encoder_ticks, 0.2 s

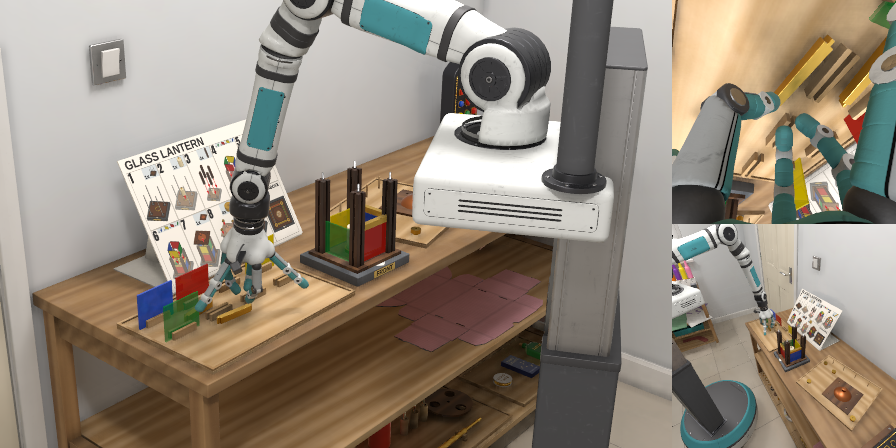R joints 17 68 96 -29 9 60, 555 -172 56, 10 -11 -99, 65 -74 15, 24, tips 0 -20 147, 111 -36 131, 11 16 147, -12 16 146, -113 -37 129. Torso joints 860. Base. Camera -44 1577 988, 21 -90 -39, -97 -24 1
2242,2822,3142,1720,2155,2729,24,0,-20,147,111,-36,131,11,16,147,-12,16,146,-113,-37,129,860,0,0,2048

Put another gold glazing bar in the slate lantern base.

2243,2845,3125,1706,2150,2744,24,0,-19,147,113,-37,128,11,16,147,-11,16,146,-113,-37,129,860,0,0,2048
